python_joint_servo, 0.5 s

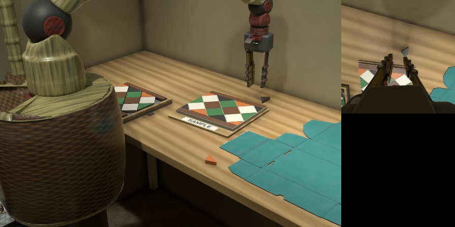R joints 1 45 26 61 0 48 -29, 754 -7 78, -1 1 -100, 46 -89 -1, 33. Torso joints 285. Base. Camera -281 -1201 709, 44 79 -43, 86 -51 -5
arm.servo_j([0.013, 0.791, 0.455, 1.056, 0.008, 0.841, -0.502])
arm.gripper.move(0.033)
torso.move(0.285)
base.move(0.000, 0.000, 0.000)

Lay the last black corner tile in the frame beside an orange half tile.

arm.servo_j([0.037, 0.897, 0.430, 0.968, 0.006, 0.842, -0.279])
